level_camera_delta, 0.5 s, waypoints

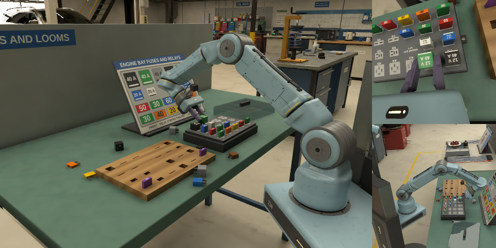R 52 349 1085, 61 62 -50, -63 0 -78, 27. Base. Camera 429, 0 33 95, 100 0 0

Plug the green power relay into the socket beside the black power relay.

R500504500500500500491 B500500500
